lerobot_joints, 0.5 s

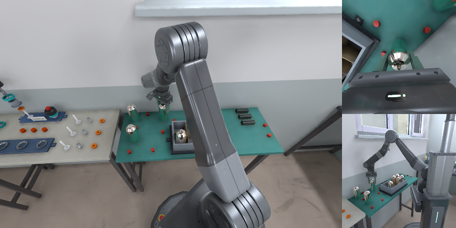R joints -78 53 73 0 53 70, 243 550 102, 0 0 -100, -13 99 0, 55. Torso joints 486. Base. Camera -119 63 745, 43 50 -75, 76 -65 0
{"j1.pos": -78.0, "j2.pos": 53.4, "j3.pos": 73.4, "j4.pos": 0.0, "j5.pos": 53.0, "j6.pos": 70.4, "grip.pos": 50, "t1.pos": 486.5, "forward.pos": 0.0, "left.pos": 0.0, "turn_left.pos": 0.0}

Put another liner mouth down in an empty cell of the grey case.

{"j1.pos": -74.2, "j2.pos": 40.6, "j3.pos": 83.3, "j4.pos": 0.0, "j5.pos": 55.8, "j6.pos": 66.6, "grip.pos": 45, "t1.pos": 486.5, "forward.pos": 0.0, "left.pos": -0.1, "turn_left.pos": 0.0}
